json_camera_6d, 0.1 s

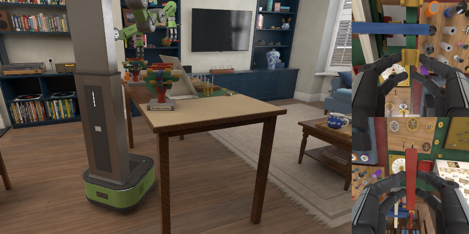R -35 -673 1810, 1 94 33, 44 29 -85, 13, tips 19 -13 146, 18 16 146, -18 15 146, -18 -15 146. L -326 -546 1903, 1 95 32, -32 -31 90, 26, tips 18 20 146, 18 -21 147, -18 -12 144, -18 11 144. Base. Camera 1158, -1 -94 -33
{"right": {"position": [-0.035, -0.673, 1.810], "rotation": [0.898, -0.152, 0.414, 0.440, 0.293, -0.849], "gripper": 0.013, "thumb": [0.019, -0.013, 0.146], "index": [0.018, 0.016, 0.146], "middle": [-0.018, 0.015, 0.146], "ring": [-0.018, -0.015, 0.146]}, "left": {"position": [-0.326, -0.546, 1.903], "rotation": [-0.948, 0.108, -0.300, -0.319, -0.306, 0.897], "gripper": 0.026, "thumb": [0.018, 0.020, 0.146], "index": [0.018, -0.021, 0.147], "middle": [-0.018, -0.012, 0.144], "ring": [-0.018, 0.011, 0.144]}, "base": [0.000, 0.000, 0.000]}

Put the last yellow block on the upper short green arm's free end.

{"right": {"position": [-0.034, -0.673, 1.810], "rotation": [0.898, -0.151, 0.414, 0.440, 0.293, -0.849], "gripper": 0.000, "thumb": [0.018, -0.002, 0.142], "index": [0.018, 0.002, 0.140], "middle": [-0.018, 0.002, 0.142], "ring": [-0.018, -0.003, 0.141]}, "left": {"position": [-0.326, -0.542, 1.904], "rotation": [-0.948, 0.111, -0.299, -0.319, -0.307, 0.897], "gripper": 0.011, "thumb": [0.018, 0.014, 0.144], "index": [0.018, -0.011, 0.144], "middle": [-0.018, -0.011, 0.144], "ring": [-0.018, 0.012, 0.144]}, "base": [0.000, 0.000, 0.000]}
